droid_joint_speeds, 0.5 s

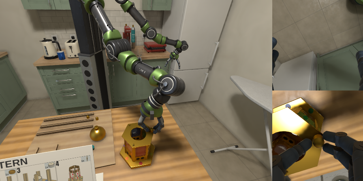R joints 32 40 48 -28 -111 -52, 547 -568 1022, 7 0 -100, 96 26 6, 17, tips 0 -18 145, 12 17 145, -12 15 146. L joints 18 37 41 -13 -116 -19, 568 399 953, 0 0 -100, -100 0 0, 126, tips 0 75 145, 12 -74 147, -12 -74 147. Torso joints 821. Base. Camera 601 -964 1484, -26 80 -54, 95 31 1

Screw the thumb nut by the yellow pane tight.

[-0.03, -0.45, 0.74, -0.13, 1.00, -1.87, 0.83, 0.000, -0.004, 0.002, 0.000, 0.002, 0.001, 0.000, 0.003, 0.000, 0.00, 0.00, 0.01, 0.00, 0.00, 0.00, 0.00, 0.000, 0.000, 0.000, 0.000, 0.000, 0.000, 0.000, 0.000, 0.000, 0.000, 0.000, 0.000, 0.000]
